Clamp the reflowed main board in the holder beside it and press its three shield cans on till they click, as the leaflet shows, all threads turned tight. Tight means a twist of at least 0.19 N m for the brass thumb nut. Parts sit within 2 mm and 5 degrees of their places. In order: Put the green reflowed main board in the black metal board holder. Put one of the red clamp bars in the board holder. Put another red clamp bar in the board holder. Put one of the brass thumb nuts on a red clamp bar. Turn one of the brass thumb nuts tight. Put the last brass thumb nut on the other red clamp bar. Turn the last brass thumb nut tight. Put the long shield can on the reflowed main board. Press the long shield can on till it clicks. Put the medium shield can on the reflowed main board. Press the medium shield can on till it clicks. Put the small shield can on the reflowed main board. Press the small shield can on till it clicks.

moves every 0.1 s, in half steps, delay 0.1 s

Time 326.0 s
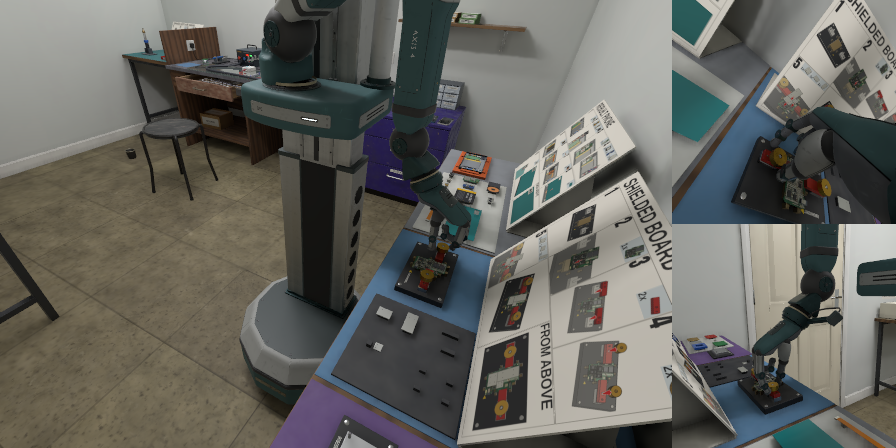C535 R564604387501600499576499435004t499534624i530561625m507545569e531465411

Rt510506500i495492498
hold
Rt509505499i495494498
Rt510506498i495494497
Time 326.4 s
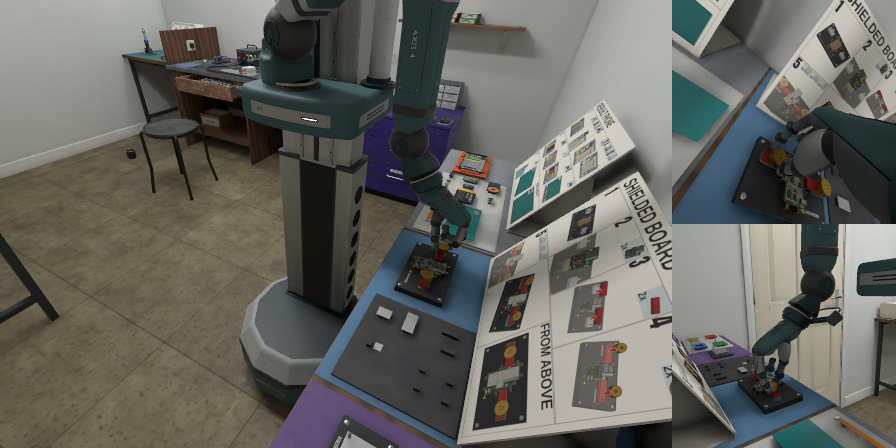C535 R564604387501600499576499435002t503535625i528559625m507545569e531465411

Rt511506498i494494497
Rt511507498i493493497
Rt511508497i493493497
Rt511509497i494491497
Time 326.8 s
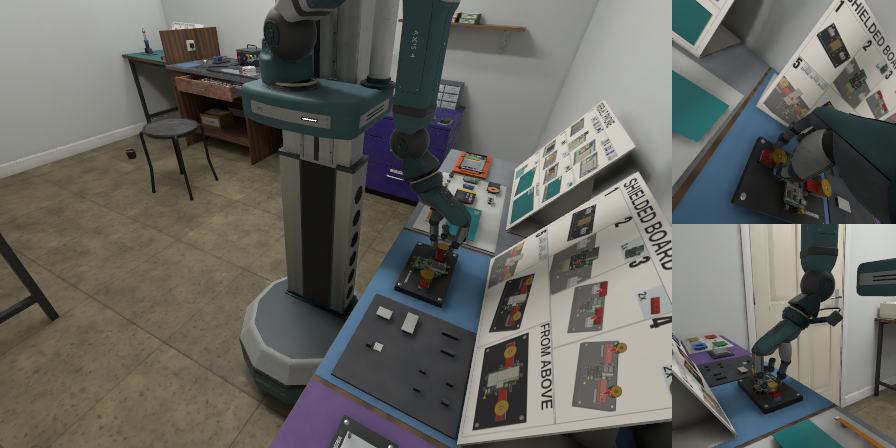C535 R564604387501600499576499435007t507532624i522563625m507545569e531465411

hold
Rt505499500i498501500
Rt502497500i499503500
Rt502495500i500505500
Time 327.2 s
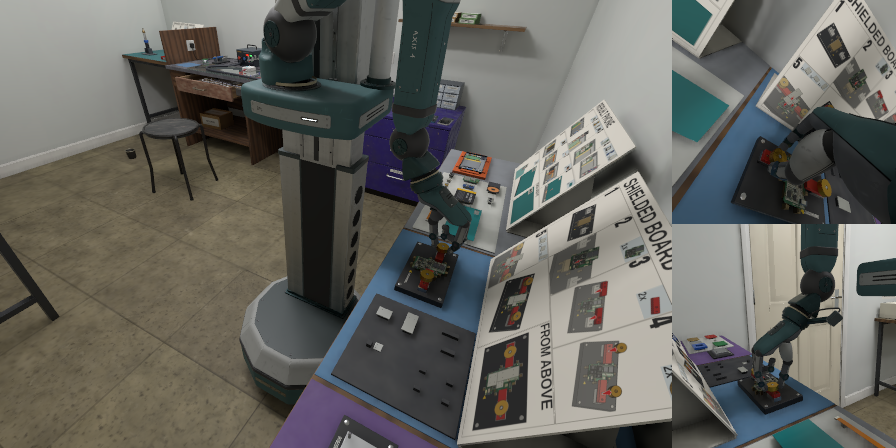C535 R564604387501600499576499435010t515530625i515565625m507545569e531465411

Rt498496500i502503500
Rt491499500i508501500
Rt485504500i513496500
Rt485508500i514493500
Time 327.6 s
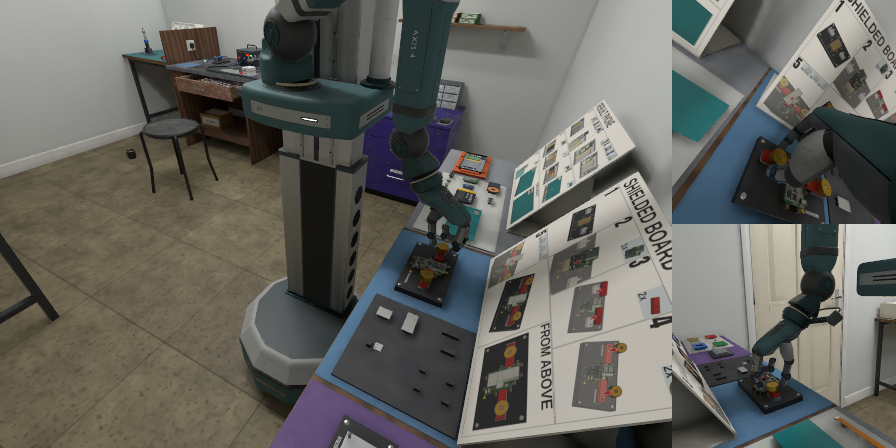C535 R564604387501600499576499435017t513526625i518569626m507545569e531465411

Rt491509499i508492499
Rt500510499i501491499
Rt507511499i495489498
Rt509510499i494489498
